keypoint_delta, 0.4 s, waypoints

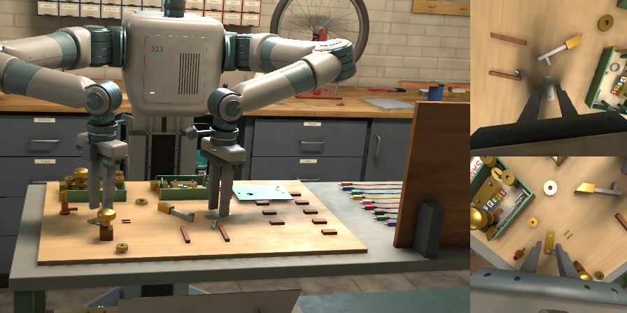R -274 556 1393, 0 100 0, 76 0 -65, 38. L 1 568 1467, 0 100 0, -56 0 83, 38. Base. Camera 1481, 2 28 96, 100 -7 0

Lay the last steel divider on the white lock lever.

R500499500500501500499501499 L500511500501499500500499499 B500500500
